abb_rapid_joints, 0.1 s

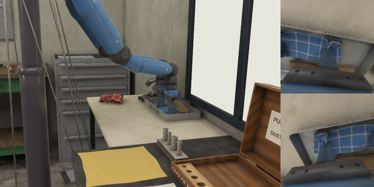R joints -18 28 51 -1 -78 18, 570 -59 828, 2 0 -100, 0 100 0, 3. L joints -15 27 53 0 -79 15, 569 84 829, 2 0 -100, 0 100 0, 4. Torso joints 786. Base. Camera -31 -1522 1289, 27 93 -23, 96 -28 1
T_ROB_R: MoveAbsJ [-18.0,28.3,50.7,-0.5,-77.7,18.1], vmax, fine, tool0;
T_ROB_R: g_MoveTo 3.5;
T_ROB_L: MoveAbsJ [-15.1,26.7,53.4,-0.1,-79.1,15.2], vmax, fine, tool0;
T_ROB_L: g_MoveTo 3.7;
Set_torso [786.2];
Set_base [0.0,0.0,0.0];

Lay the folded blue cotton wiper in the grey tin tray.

T_ROB_R: MoveAbsJ [-17.8,28.9,49.5,-0.2,-77.5,17.9], vmax, fine, tool0;
T_ROB_R: g_MoveTo 0.0;
T_ROB_L: MoveAbsJ [-15.1,26.9,52.7,-0.1,-78.6,15.2], vmax, fine, tool0;
T_ROB_L: g_MoveTo 0.0;
Set_base [0.1,0.0,0.0];
